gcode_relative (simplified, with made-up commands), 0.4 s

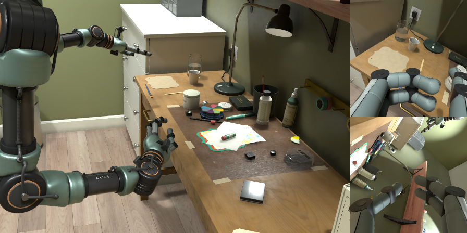R 488 -66 165, 69 72 12, -55 41 73, 19, tips 0 -18 146, 12 17 147, -12 17 147. L 727 566 191, 90 3 -44, 14 -97 22, 37, tips 0 75 145, 12 22 97, -12 22 97. Camera -107 -1015 741, 50 75 -43, 84 -54 4

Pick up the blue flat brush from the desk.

T1 G91 G1 X-0.5 Y-0.2 Z-37.3
T2 G91 G1 X-0.8 Y0.2 Z-36.9 A0.0 B0.0 C0.0 S36.5
